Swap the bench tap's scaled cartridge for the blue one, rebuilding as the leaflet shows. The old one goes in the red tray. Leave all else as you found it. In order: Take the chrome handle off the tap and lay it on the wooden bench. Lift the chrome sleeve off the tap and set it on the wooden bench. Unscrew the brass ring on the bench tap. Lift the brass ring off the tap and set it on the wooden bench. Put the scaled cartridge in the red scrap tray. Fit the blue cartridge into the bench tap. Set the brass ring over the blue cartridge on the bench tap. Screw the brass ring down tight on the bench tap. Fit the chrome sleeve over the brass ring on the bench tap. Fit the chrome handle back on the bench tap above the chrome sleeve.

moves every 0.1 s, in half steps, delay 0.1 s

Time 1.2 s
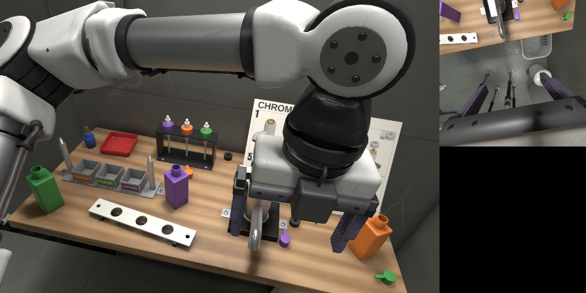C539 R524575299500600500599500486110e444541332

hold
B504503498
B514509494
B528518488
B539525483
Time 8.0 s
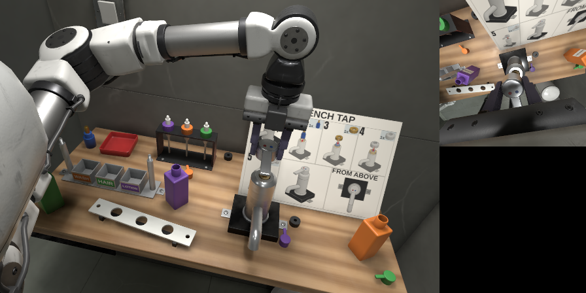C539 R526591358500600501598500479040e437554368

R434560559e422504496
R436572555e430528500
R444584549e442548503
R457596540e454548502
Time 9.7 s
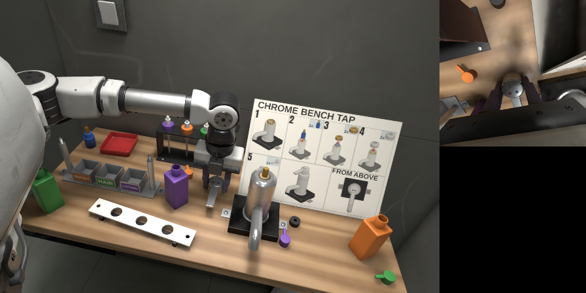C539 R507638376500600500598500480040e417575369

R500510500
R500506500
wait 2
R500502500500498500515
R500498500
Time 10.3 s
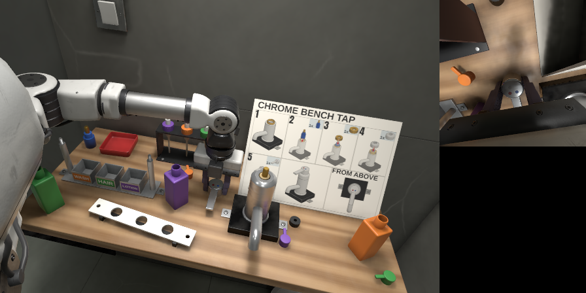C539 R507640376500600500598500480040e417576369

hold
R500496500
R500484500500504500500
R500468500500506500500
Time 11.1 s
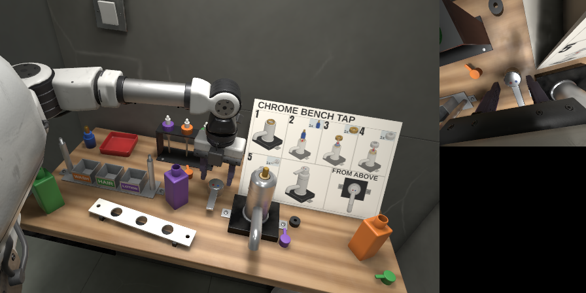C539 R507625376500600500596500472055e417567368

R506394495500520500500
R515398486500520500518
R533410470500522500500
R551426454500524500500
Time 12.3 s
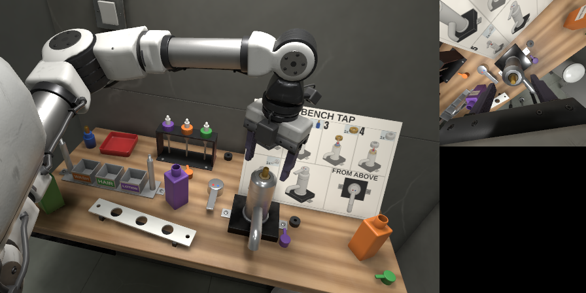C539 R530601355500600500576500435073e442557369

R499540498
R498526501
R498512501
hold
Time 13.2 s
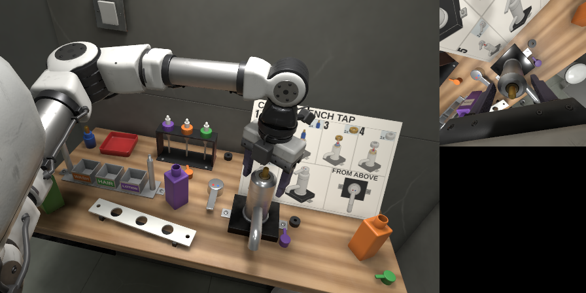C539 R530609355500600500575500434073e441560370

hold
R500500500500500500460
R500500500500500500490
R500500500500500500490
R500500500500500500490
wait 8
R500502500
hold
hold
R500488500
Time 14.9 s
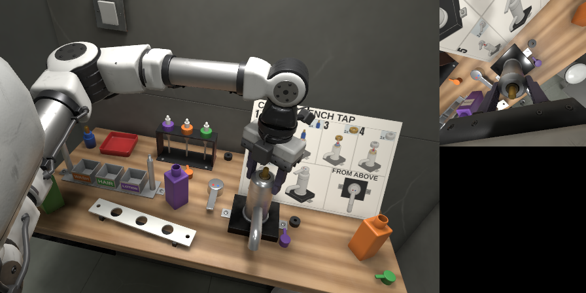C539 R530609355500600500575500434054e441560370

R500472500
R500456500
R500448500
R500446500500502500500
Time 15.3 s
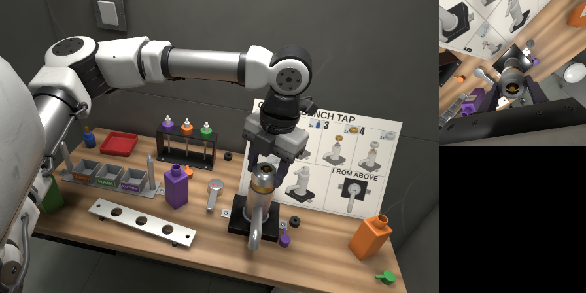C539 R530601355500600500575500434054e441556369

R503446498500504500500
R516450491500510500500
R528460481500518500500
R552494469500522500500
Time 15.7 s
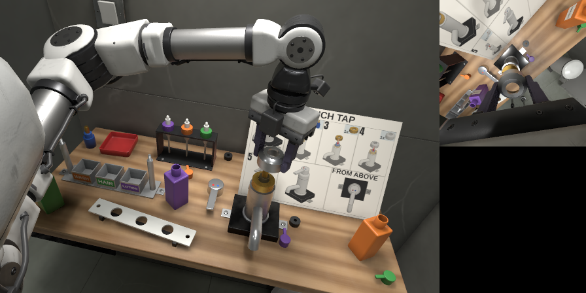C539 R533591353500600500570500429054e446551367

R569530456500522500500
R579552448501522502500
R578558451500522500500
R571568454500524500500
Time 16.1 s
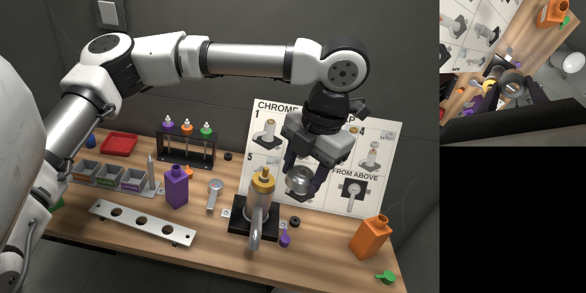C539 R549600343499600500557500418054e463555365

R563580460499524498500
R549592468500524497500
R535598476502524499500
R520600487502522499500
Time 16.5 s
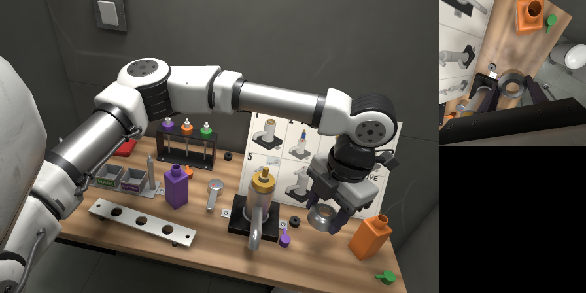C539 R560619335499600500542500409054e474565363

R511594494500520500500
R503570498499512498500
R499544498500506500500
R498520501500502500500
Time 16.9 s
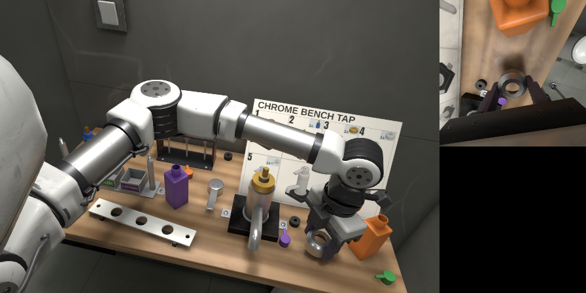C539 R561634335500600500532500405054e475573363

R500506500
hold
hold
R500508500
R501518502
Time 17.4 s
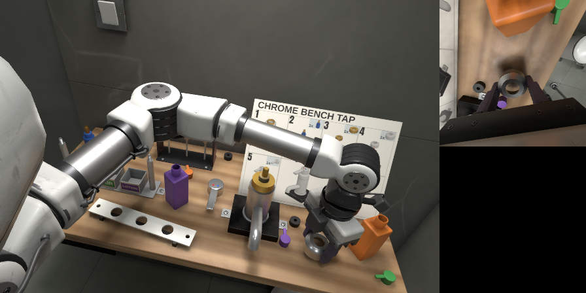C539 R561635335500600500532500405054e475574363

R501522502
R500518500
hold
R500504500
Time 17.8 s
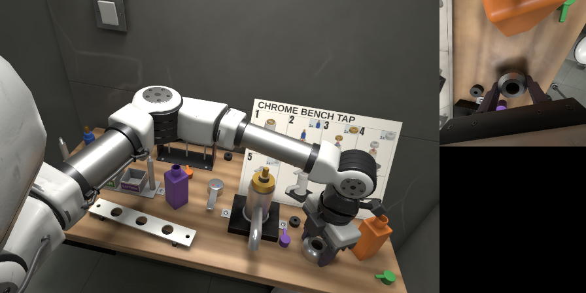C539 R561639335500600500532500405054e475575363

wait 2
R500502500502500499515
R500500500
hold
R500498500
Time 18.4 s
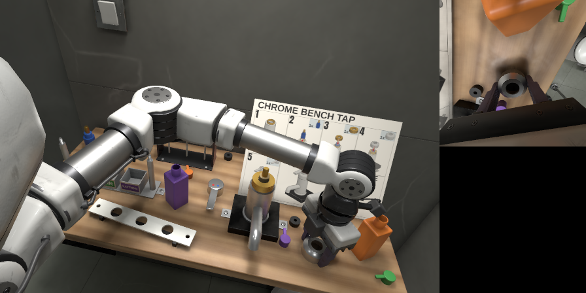C539 R561639335500600500532500405054e475575363

R500486500500502500500
R500468500500504500500
R497440502500508500500
R492416506500512500500
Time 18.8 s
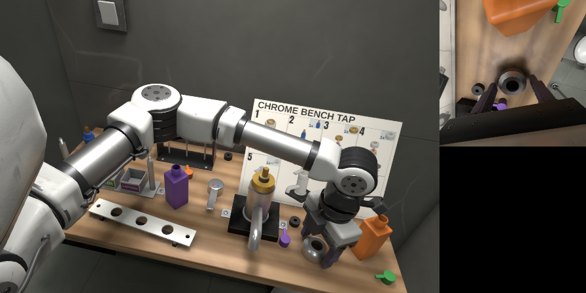C539 R561634335500600500530500405069e475572363

R480404513500516500500
R466404521498518501497
R451412532498518501500
R438422541500518500500
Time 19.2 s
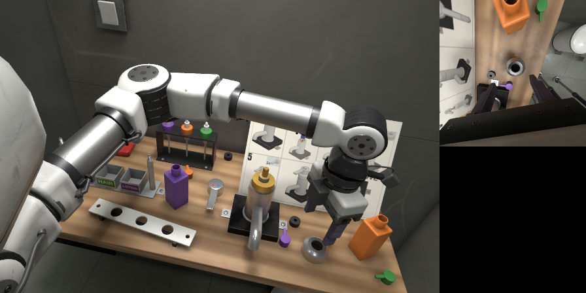C539 R556614338500600500518500402069e467562365

R428434547500518500500
R422444549500516503500
R422452549500516503500
R428460547500516500500
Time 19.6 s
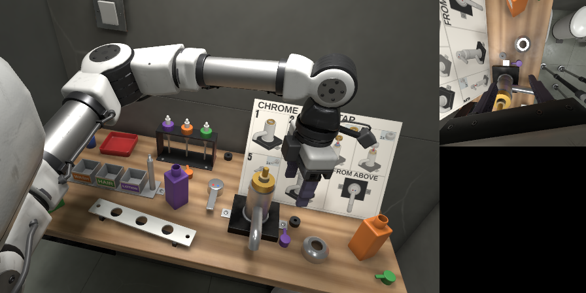C539 R540600348500600500506500400066e451557368

R446494535500514500500
R470530520501510502500
R488552507500506503500
R497552502
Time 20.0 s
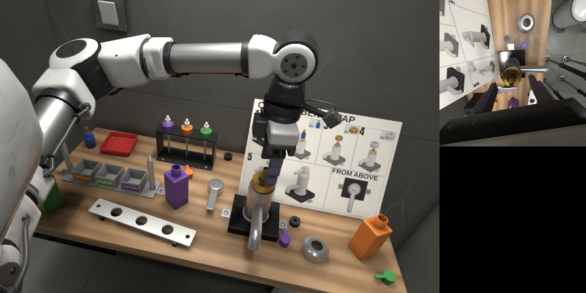C539 R530601355500600500496500400066e442560370

R502542499
R502528499e500520503
R502514499e501514502
hold
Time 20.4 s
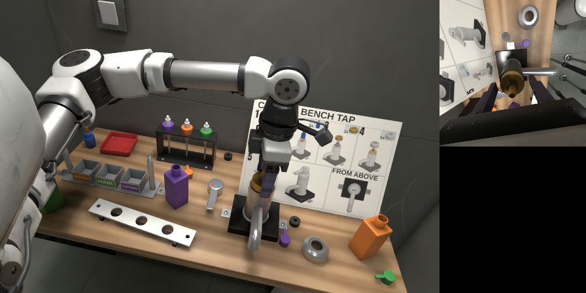C539 R530609354500600500496500400066e442565370

hold
R500500500502500499460
R500500500500500500460
R500500500500500500460
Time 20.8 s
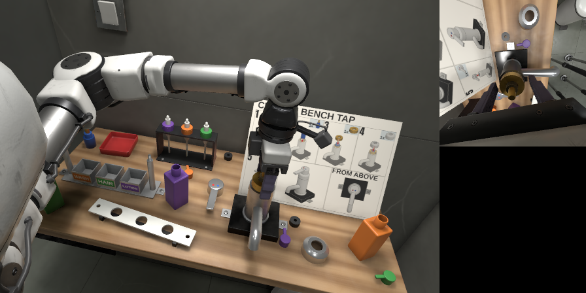C539 R530609355500600500496500400066e442565370

R500500500
R500500500500500500460
R500500500500500500460
R499498498500500500490
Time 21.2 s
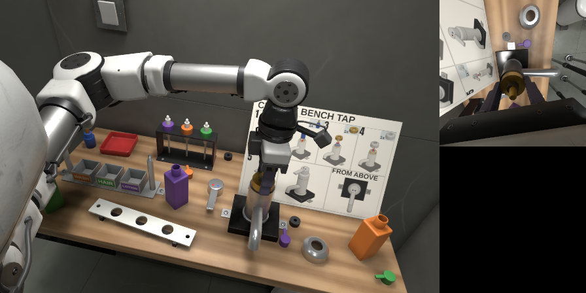C539 R530609355500600500496500400046e442564370

R499498498500500500490
R499498498500500500490
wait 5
R499498498500472500500
R499498498500438500500
R499498498500408500500
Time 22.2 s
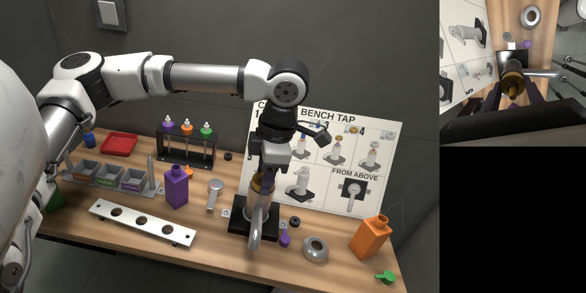C539 R530609355500600500510500401046e442563370

R499498498500390500500
R499498498500382500500
R499498498500378500500
R499498498502378499500
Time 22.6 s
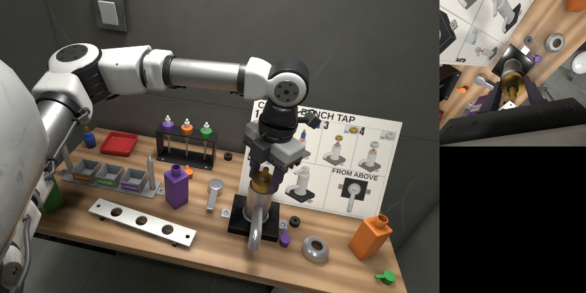C539 R530609355500600500578500438046e441559369

R499498498502378499500
R499498498502378499500
R500498500500380500500
R500498500502380499500
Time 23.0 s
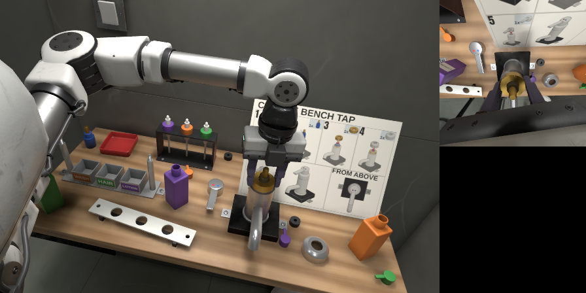C539 R530609355500600500598500522046e440553368

R500498500502378499500
R500498500502380499500e499494498
R500498500502380499500
R500498500502380499500e500502500
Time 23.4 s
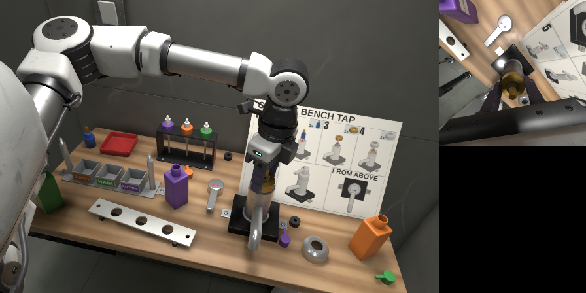C539 R530609355500600499544501590046e440549367

R500498500502380499500e500502500
R500498500502380499500e500502500
R500498500503380500500e501502502
R500498500501380502500
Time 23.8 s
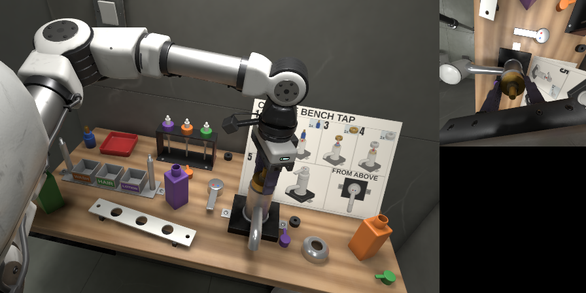C539 R530609355500600499458501591046e440551367

R500498500501380502500e502496499
R500498500501378502500e502498499
R500498500501378502500e503494498
R500498500501380502500e503500500
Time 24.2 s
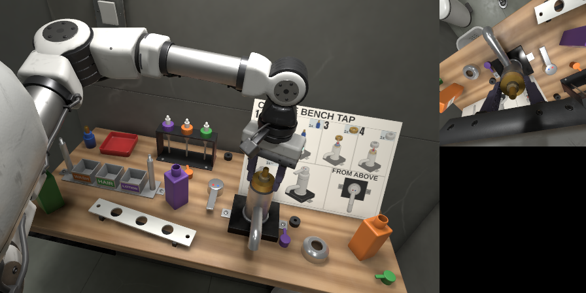C539 R530609355500600499403501524046e440549367

R500498500501380502500
R500498500501380502500e503500500
R500498500501384502500e503504500
R500498500500400500500
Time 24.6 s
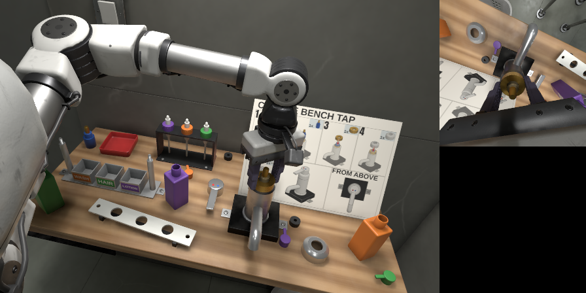C539 R530609355500600500420500440046e440550367

R500498500500422500500
R500498500500456500500
R500498500500484500500
hold
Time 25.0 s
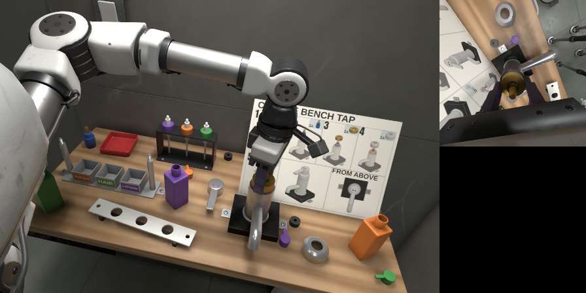C539 R530609355500600500456500410046e440547366

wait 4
R500496500
hold
hold
R500496500500500500512
hold
hold
hold
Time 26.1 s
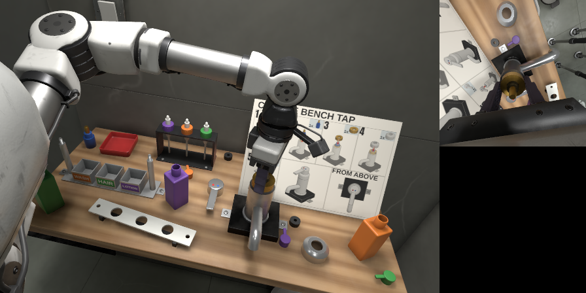C539 R530609355500600500456500410049e440547366

hold
hold
R499500498500516500500
R499500498500544500500
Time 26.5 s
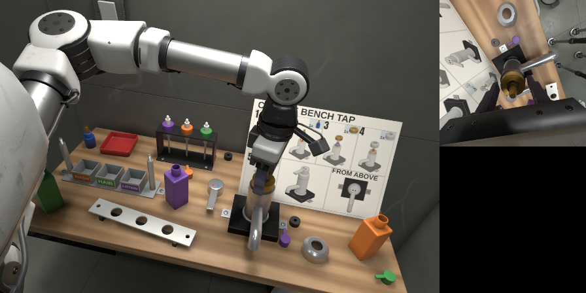C539 R530609355500600500455500411058e440547366

R500500500501574502500
R500500500501600502500e504534512
R500500500498614501500
R500502500498620501500
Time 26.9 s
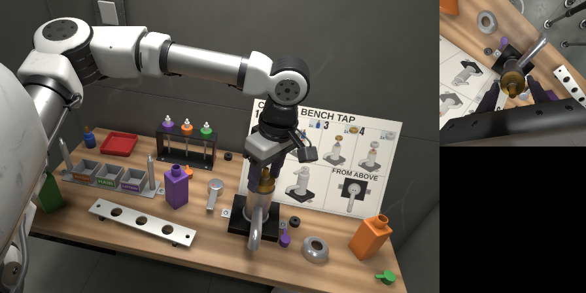C539 R530608355500600500412500452058e440553368

R500502500500620500500
R500500500500620500500
R500500500500620500500
R500500500500620500500
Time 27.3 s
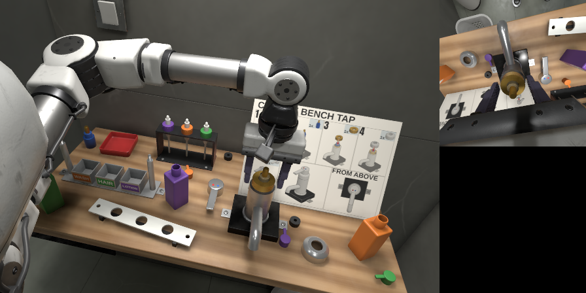C539 R530609355500600500407500538058e441558369

R500500500500620500500e505532506
R500500500500620500500
R500500500500620500500
R500500500500620500500
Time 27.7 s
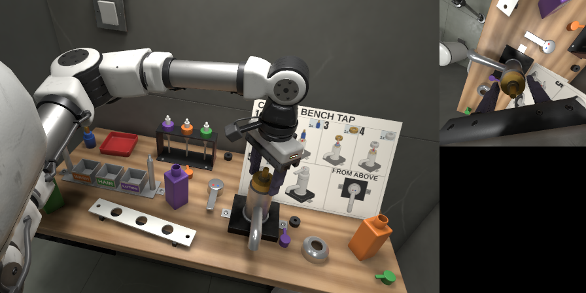C539 R530609355500600500471500596058e442564370

R500500500500618500500e502494499
R500500500500618500500
R500500500500620500500
R500500500498620501500
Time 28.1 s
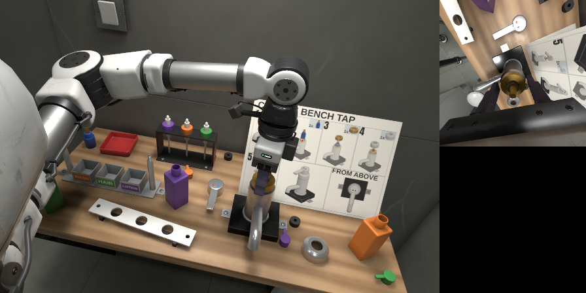C539 R530608355501600500555500583058e442565370

R500500500501620502500e500484497
R500500500500620500500
R500500500500620500500
R500502500498620501500
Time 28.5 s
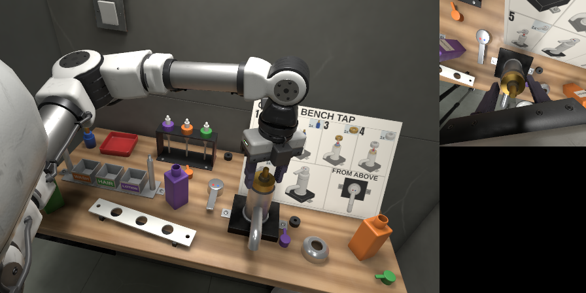C539 R530608355500600500600500509058e442565370

R500500500500620500500e500484497
R500500500500620500500
R500498500500620500500
R500500500500620500500
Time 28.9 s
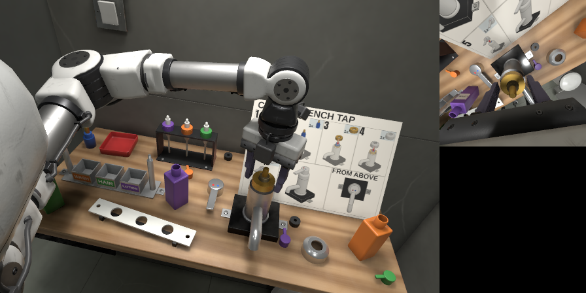C539 R530609355500600500570500429058e442565370

R500500500500608500500
R500500500500590500500
R500500500500562500460
R500500500500528500460
